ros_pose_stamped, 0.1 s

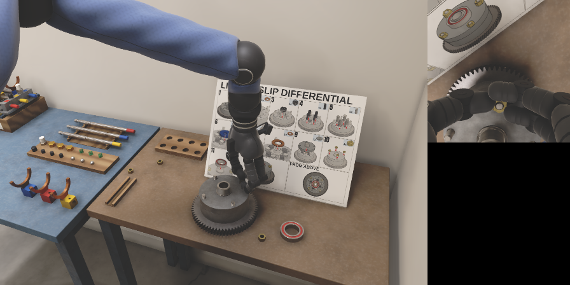R 575 -801 878, 0 0 -100, -96 -29 0, 0, tips 0 -15 159, 15 -2 155, -15 17 161. Base. Camera -131 -587 1524, 81 -15 -57, -22 -97 -6
pose: {position: {x: 0.5755, y: -0.8007, z: 0.8782}, orientation: {x: -0.803, y: 0.596, z: -0.002, w: 0.001}}
gripper: {position: 0.0000}
thumb: {thumb_x: 0.0000, thumb_y: -0.0150, thumb_z: 0.1590}
index: {index_x: 0.0152, index_y: -0.0020, index_z: 0.1546}
middle: {middle_x: -0.0152, middle_y: 0.0168, middle_z: 0.1613}
base: {forward: 0.0000, left: 0.0000, turn_left: 0.000}

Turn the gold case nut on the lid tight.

pose: {position: {x: 0.5739, y: -0.8007, z: 0.8801}, orientation: {x: -0.801, y: 0.599, z: -0.001, w: 0.001}}
thumb: {thumb_x: 0.0000, thumb_y: -0.0100, thumb_z: 0.1570}
index: {index_x: 0.0152, index_y: -0.0030, index_z: 0.1546}
middle: {middle_x: -0.0152, middle_y: 0.0108, middle_z: 0.1593}
